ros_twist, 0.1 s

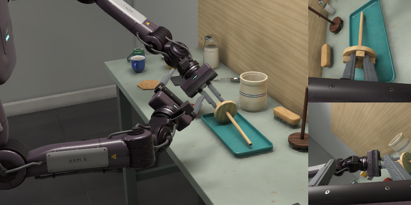R 578 -42 189, 54 81 24, 68 -25 -69, 97. L 708 79 67, 50 -64 -59, -77 -1 -64, 15. Camera 345 -1174 695, 12 90 -43, 99 -15 -4

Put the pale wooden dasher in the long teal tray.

right_twist: {linear: {x: 0.000, y: 0.000, z: 0.000}, angular: {x: 0.00, y: 0.00, z: 0.00}}
right_gripper: {position: 0.097}
left_twist: {linear: {x: 0.002, y: 0.002, z: -0.004}, angular: {x: 0.00, y: 0.00, z: 0.00}}
left_gripper: {position: 0.000}
